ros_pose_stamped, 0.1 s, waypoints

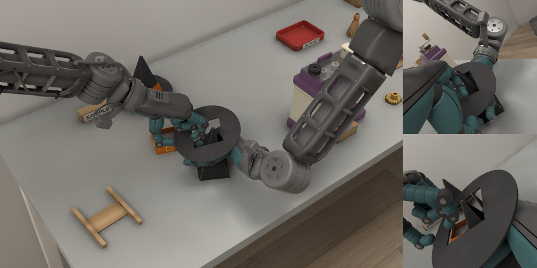R 76 27 38, 46 79 -41, 86 -50 0, 13, tips 15 19 124, 21 47 125, 4 47 126, -12 86 121. L 70 43 76, -10 -26 -96, 33 90 -28, 20, tips 17 -22 106, 17 -70 108, 6 -44 67, -10 -42 60. Base. Camera -629 335 826, 65 -31 -69, -43 -90 0
right_pose: {position: {x: 0.0757, y: 0.0268, z: 0.0378}, orientation: {x: -0.729, y: -0.418, z: -0.469, w: 0.271}}
right_gripper: {position: 0.0131}
right_thumb: {thumb_x: 0.0153, thumb_y: 0.0191, thumb_z: 0.1239}
right_index: {index_x: 0.0209, index_y: 0.0472, index_z: 0.1246}
right_middle: {middle_x: 0.0039, middle_y: 0.0472, middle_z: 0.1255}
right_ring: {ring_x: -0.0122, ring_y: 0.0859, ring_z: 0.1213}
left_pose: {position: {x: 0.0700, y: 0.0430, z: 0.0760}, orientation: {x: -0.173, y: -0.975, z: 0.137, w: 0.029}}
left_gripper: {position: 0.0203}
left_thumb: {thumb_x: 0.0165, thumb_y: -0.0219, thumb_z: 0.1064}
left_index: {index_x: 0.0169, index_y: -0.0704, index_z: 0.1077}
left_middle: {middle_x: 0.0063, middle_y: -0.0439, middle_z: 0.0671}
left_ring: {ring_x: -0.0102, ring_y: -0.0417, ring_z: 0.0604}
base: {forward: 0.0000, left: 0.0000, turn_left: 0.000}

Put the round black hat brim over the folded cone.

right_pose: {position: {x: 0.0718, y: 0.0197, z: 0.0378}, orientation: {x: -0.729, y: -0.419, z: -0.469, w: 0.271}}
right_gripper: {position: 0.0204}
right_thumb: {thumb_x: 0.0153, thumb_y: 0.0140, thumb_z: 0.1239}
right_index: {index_x: 0.0209, index_y: 0.0517, index_z: 0.1256}
right_middle: {middle_x: 0.0039, middle_y: 0.0523, middle_z: 0.1255}
right_ring: {ring_x: -0.0122, ring_y: 0.0910, ring_z: 0.1213}
left_pose: {position: {x: 0.0670, y: 0.0434, z: 0.0759}, orientation: {x: -0.174, y: -0.975, z: 0.136, w: 0.028}}
left_gripper: {position: 0.0176}
left_thumb: {thumb_x: 0.0168, thumb_y: -0.0239, thumb_z: 0.1058}
left_index: {index_x: 0.0174, index_y: -0.0663, index_z: 0.1063}
left_middle: {middle_x: 0.0063, middle_y: -0.0446, middle_z: 0.0664}
left_ring: {ring_x: -0.0102, ring_y: -0.0417, ring_z: 0.0605}
base: {forward: 0.0000, left: -0.0001, turn_left: 0.000}
